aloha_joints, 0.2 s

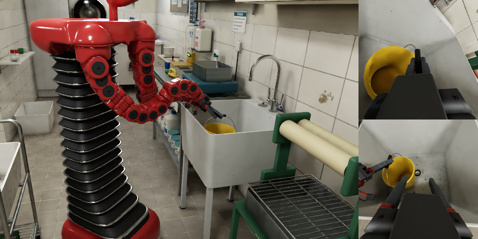R joints -60 14 -2 24 -8 -32 20, 452 400 892, 40 55 -73, 65 -73 -20, 60. L joints 62 5 21 24 90 -21 -1, 431 597 809, 87 17 -46, 47 -55 69, 15. Torso joints 613. Camera 1031 -1070 1448, -45 82 -36, 87 49 4
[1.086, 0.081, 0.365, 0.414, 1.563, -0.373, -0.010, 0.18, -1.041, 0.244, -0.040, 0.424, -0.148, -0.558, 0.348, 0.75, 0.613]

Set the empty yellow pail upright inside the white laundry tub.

[1.086, 0.081, 0.365, 0.414, 1.564, -0.374, -0.009, 0.68, -1.041, 0.244, -0.040, 0.424, -0.148, -0.558, 0.348, 0.75, 0.613]
